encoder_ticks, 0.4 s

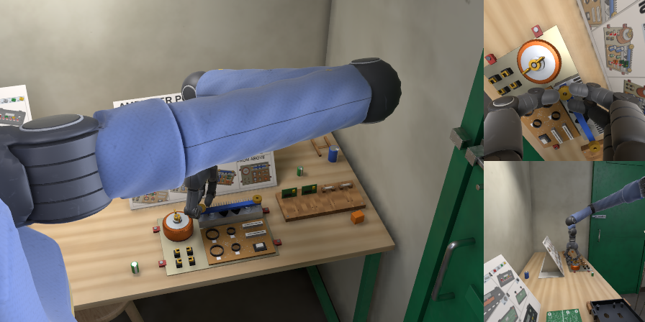R joints 66 77 -93 118 -69 -16 160, 514 -510 60, 0 0 -100, 84 -54 0, 13, tips 0 -19 159, 15 16 160, -15 16 160. Torso joints 834. Base. Camera -591 -313 1180, 73 -21 -65, -27 -96 -1
2804,2927,995,3388,1260,1863,3873,13,0,-19,159,15,16,160,-15,16,160,834,0,0,2048

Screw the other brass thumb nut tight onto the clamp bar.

2834,2926,963,3388,1263,1868,3444,21,0,-23,159,15,20,160,-15,20,160,833,0,0,2048
